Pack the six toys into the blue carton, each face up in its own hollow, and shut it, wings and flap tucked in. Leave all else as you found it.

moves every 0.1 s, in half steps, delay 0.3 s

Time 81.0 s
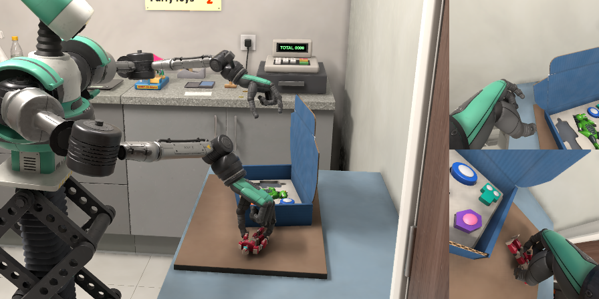C519 R521649542495597476599502485023t515519624i517570626m506544564r490541557l479541552e439582498 L535605658522585453403518487041t515492625i515414626m506457574r490460566l478461560e429582721

R502452565500452502500t503523494r500502499
R503476573500444500500
R502490575502442500500
R502498575502442500500t503523494i502476492
R504500576502442498500e517498521
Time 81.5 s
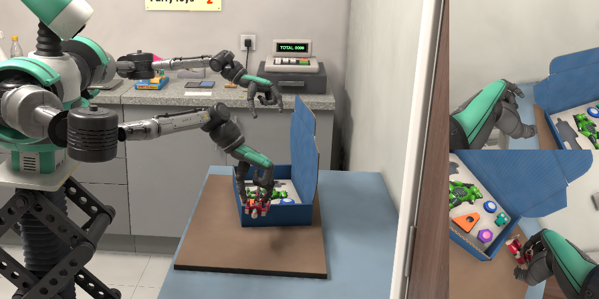C519 R522632555502597475598502518023t515520624i517570626m506545562r490543556l478542551e439575497 L535605658522585453403518487044t515494625i515413626m506457574r490460566l478461560e429582721

R504500576500442498500
R502498575500442500500i502477493
R502500575500442500500
R504498576502442500500
R503500573502442500500
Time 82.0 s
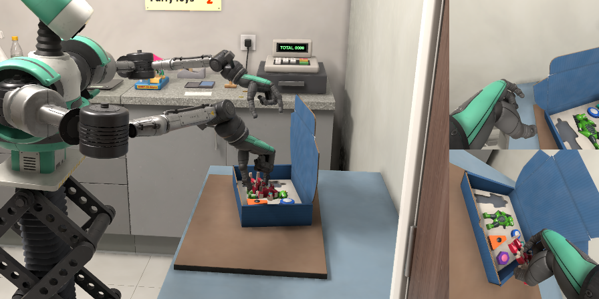C519 R524632575515597479575503566023t516519624i516570625m506545562r490543556l478542551e444575502 L535605658522585453403518487044t515494625i515413626m506457574r490460566l478461560e429582721

R503500573500442500500
R505498574500442498500
R504500576500442498500
R504506576500442498500e526516579
R505520574500442498500
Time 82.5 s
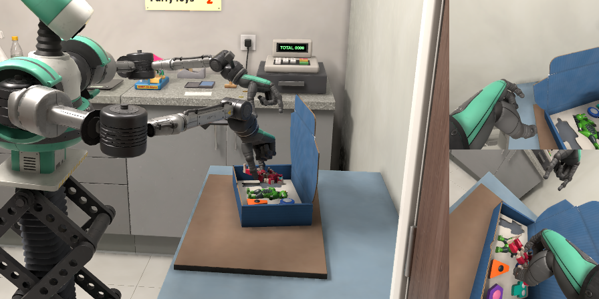C519 R525632598523597491526503597023t516519624i515570625m506545562r490543556l478542551e453579517 L535605658522585453403518487044t515494625i515413626m506457574r490460566l478461560e429582721

R507534572500444498500t501524494
R506552564500450498500
R506560554500458498500
R502552537500470498500
R503534523500482498500
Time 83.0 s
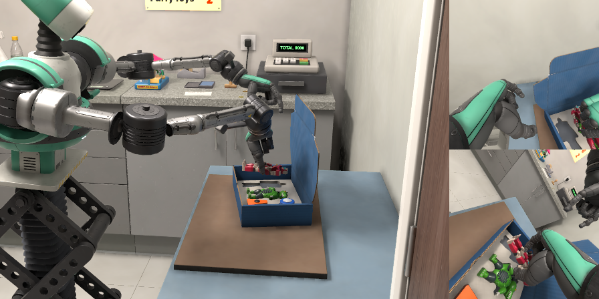C519 R527637616524597503479503598023t516519624i515570625m506545562r490543556l478542551e458584537 L535605658522585453403518487044t515494625i515413626m506457574r490460566l478461560e429582721

R503516509500492500500t500524494
hold
R500500498498500498500
hold
hold
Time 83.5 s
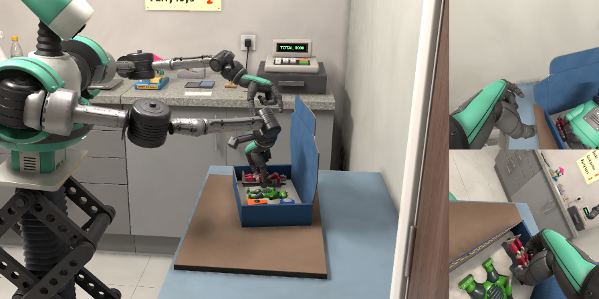C519 R527647624523597508460502592023t515519624i515570625m506545562r490543556l478542551e457587560 L535605658522585453403518487044t515494625i515413626m506457574r490460566l478461560e429582721

hold
R500502500501496496500
R500506498503494492500
R499508496
R498510498
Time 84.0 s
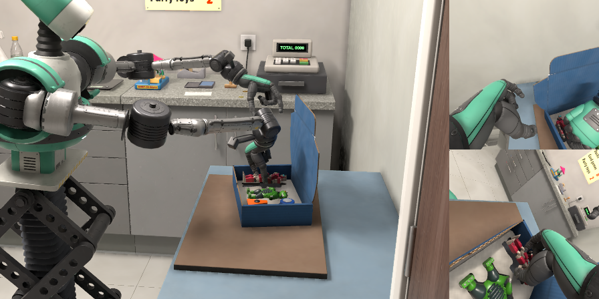C519 R528647624524597507460503591023t515520624i515570625m506545562r490543556l478542551e457587559 L535605658522585453403518487044t515494625i515413626m506457574r490460566l478461560e429582721

R500512500
R500510502
R500506500
hold
hold
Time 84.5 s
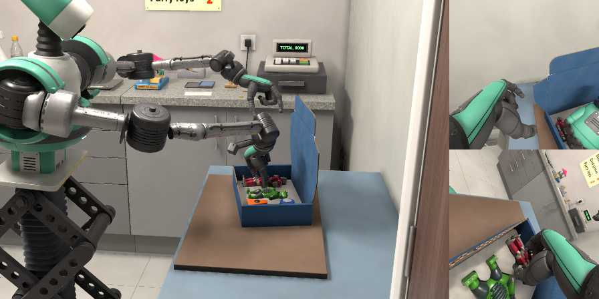C519 R528650623527596509458503591023t515520624i515570625m506545562r490543556l478542551e457589558 L535605658522585453403518487044t515494625i515413626m506457574r490460566l478461560e429582721

Rt501515497i503484496
Rt500504500i501496500
Rt500499500i500501500
Rt500499500i499502500
Rt500499500
Rt500498500i500502500
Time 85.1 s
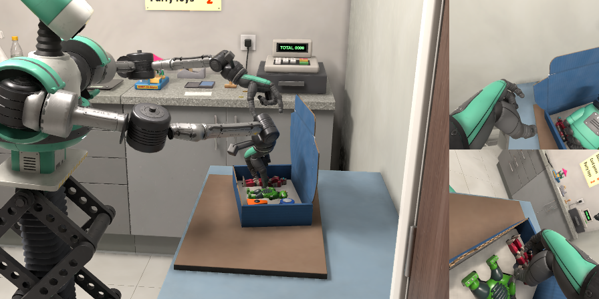C519 R528650623527596509458503591024t515518624i515570626m506545562r490543556l478542551e457589558 L535605658522585453403518487044t515494625i515413626m506457574r490460566l478461560e429582721

Rt500497500i500504500
Ri500505500
hold
Ri500503500
hold
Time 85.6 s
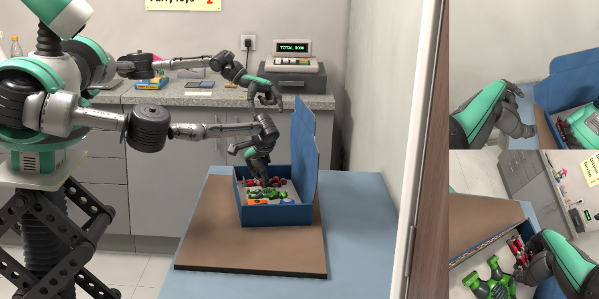C519 R528650623527596509458503591029t514515625i514573625m506545562r490543556l478542551e457589558 L535605658522585453403518487044t515494625i515413626m506457574r490460566l478461560e429582721

hold
Ri501501500
Ri501500500
hold
Rt501504500i501496500m500499512r500497510l501497509
Rt500505500i500495500
Rt500505500i500495500r500498508
Rt500505500i500495500
Rt500505500i500495500
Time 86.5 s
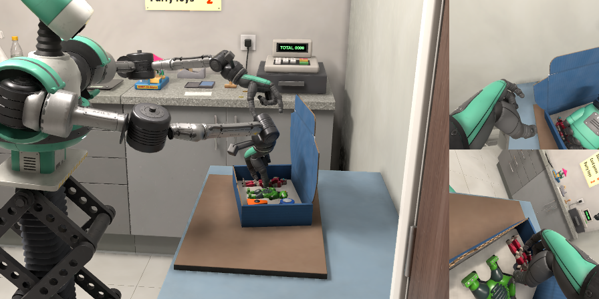C519 R528650624527596509458503591029t515516624i515576625m506543569r490541561l479539556e457589558 L535605658522585453403518487044t515494625i515413626m506457574r490460566l478461560e429582721

Rt500499500i500495500
Rt500503499l500501499
Rt501508498i501492498m500500498r500500498l500501498
Rt501514497i502489497m500500497r500500497l501500497
Rt501511498i502490498m500500497r500500497l501500497
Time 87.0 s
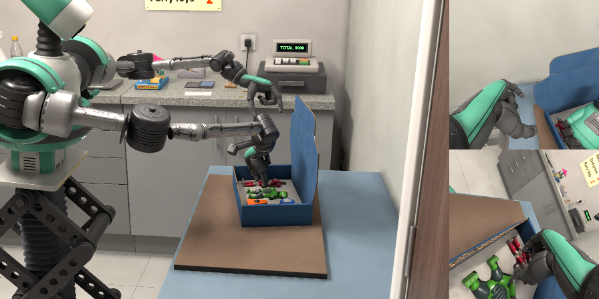C519 R528650623527596509458503591024t515519625i515572626m506544574r490540566l479539560e457589558 L535605658522585453403518487044t515494625i515413626m506457574r490460566l478461560e429582721

Rt501507499i501494499m500500497r500500497
Rt500505499i500496499m500500497r500500497l500500498
Ri500495499m500500497r500500497l500500498
Rm500500497r500501498l500501498
Rt501505500i501496500
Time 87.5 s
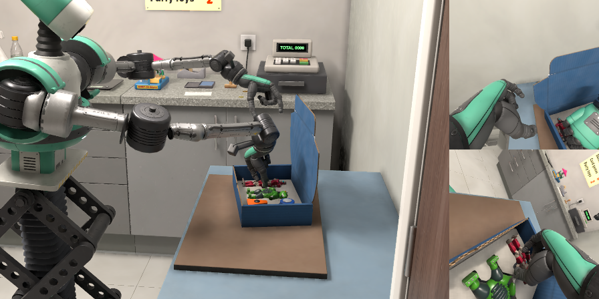C519 R528650623527596509458503591022t515521624i515571625m506544570r490540562l479539556e457589558 L535605658522585453403518487044t515494625i515413626m506457574r490460566l478461560e429582721

Rr500502499l500501499
Ri501495499
Rt500507499i500494499
Rm500500499r500500499
Rt500505499i500496499
Rt500501500i500499500m500500501r499500500
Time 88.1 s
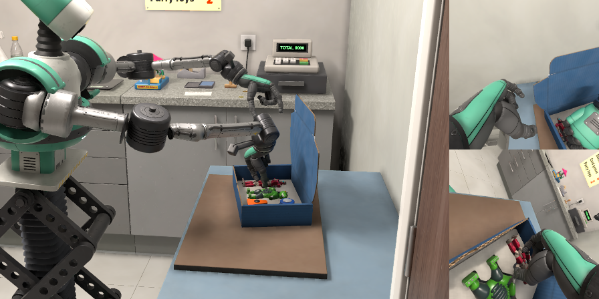C519 R528650623527596509458503591023t515520624i515571625m506544566r490542559l478541553e457589558 L535605658522585453403518487044t515494625i515413626m506457574r490460566l478461560e429582721

Rt501499500i501501500m500500501r500500501
Rt501498500i501502500
Rt500498500i500502500
Rt500497500i500503500
Ri500504500
hold
Ri500503500
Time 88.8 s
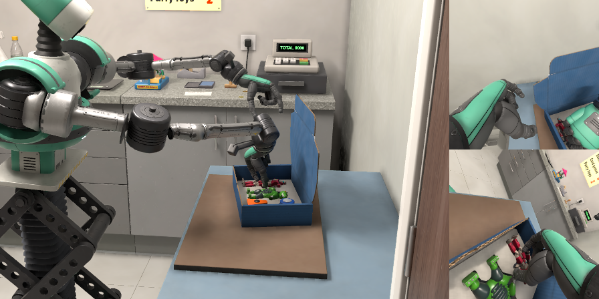C519 R528650623527596509458503591025t515518624i515573625m506544567r490542559l478541553e457589558 L535605658522585453403518487044t515494625i515413626m506457574r490460566l478461560e429582721

hold
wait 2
R500484500
R500464500i501501501
R501438496500502502500i500500501m500500502r500500502l500500502
R502416490499506504500t500501500i500499500m500500505r500500503l500500503e509460469
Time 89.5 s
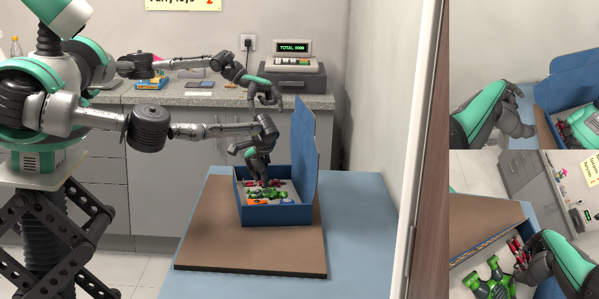C519 R528650623527596509458503591030t515516624i515577625m506544567r490542559l478541553e457589558 L535605658522585453403518487044t515494625i515413626m506457574r490460566l478461560e429582721

R506400477499516506500m500500506r500500503l500500503e511452455
R508394463498526512500e507452453
R512394447500538516500m500500503r500500502l500500502e504454446
R516396438501546520500e500452445
R517412430505552523500r500500502
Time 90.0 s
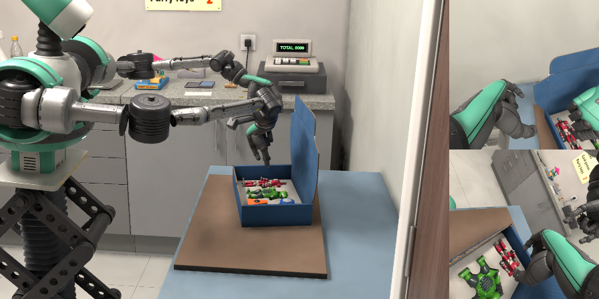C519 R529630620524597506465503594029t515516624i515577625m506544572r490542562l478540556e459582551 L535605658522585452403518487044t515494625i515413626m506457574r490460566l478461560e429582721

R518434426505554523500
R520462424506554523500r500499501l501499501
R520484422509554522500
R518498422511554522500r500499501
R516500422513554520500l500499501e478502432
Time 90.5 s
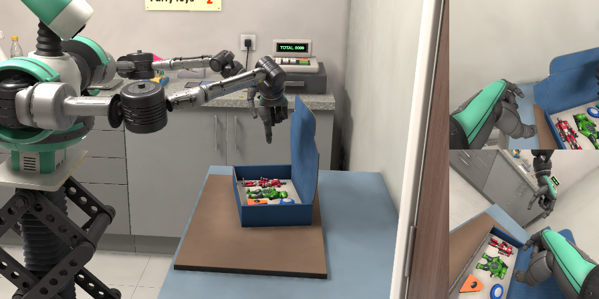C519 R533607600505600502515497599029t515516624i515577625m506544574r490541565l478540558e458571533 L535605658522585452403518487044t515494625i515413626m506457574r490460566l478461560e429582721

R516500422516554517500e475498429
R516498422518554515500
R516500422518554515500
R516500422520554513500
R514500421521554509500
